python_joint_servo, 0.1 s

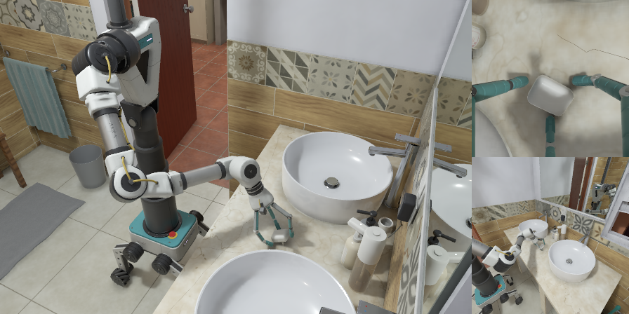R joints 37 34 -66 95 21 -69 -119, 649 -159 31, 48 -1 -87, -87 0 -48, 75, tips 0 -44 199, 38 22 200, -38 22 199. Torso joints 453. Base. Camera 853 -1000 1058, -32 72 -62, 91 41 0
arm.servo_j([0.642, 0.591, -1.155, 1.664, 0.369, -1.198, -2.080])
arm.gripper.move(0.075)
arm.move_thumb(0.000, -0.044, 0.199)
arm.move_index(0.038, 0.022, 0.200)
arm.move_middle(-0.038, 0.022, 0.199)
torso.move(0.453)
base.move(0.000, 0.000, 0.000)

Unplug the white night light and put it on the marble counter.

arm.servo_j([0.641, 0.622, -1.145, 1.750, 0.377, -1.253, -2.064])
arm.gripper.move(0.086)
arm.move_thumb(0.000, -0.052, 0.199)
arm.move_index(0.045, 0.026, 0.200)
arm.move_middle(-0.045, 0.026, 0.199)
